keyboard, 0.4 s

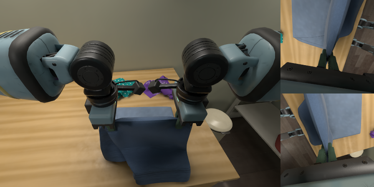R 117 329 222, 0 100 3, -2 -3 100, 7. L -86 331 215, -1 100 3, 3 3 -100, 8. Base. Head 0 43. Camera 1286, 0 68 73, 100 0 0

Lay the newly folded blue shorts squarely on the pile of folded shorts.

R> f3 w7 x3 L> a1 f3 w6 x4
